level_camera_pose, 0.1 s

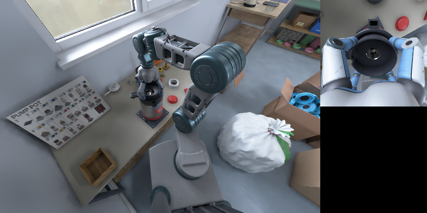R -57 491 436, 0 100 0, 87 0 -48, 115, tips 0 -67 157, 66 0 158, 0 67 158, -67 0 158. Base. Camera 785, 0 84 54, 100 0 0
R486623359500600500587500452115t500500500i500500500m500500500r500500500 B500500500

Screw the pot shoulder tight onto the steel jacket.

R486623359500600500587500451100t500511500i483500499m500484499r517500499
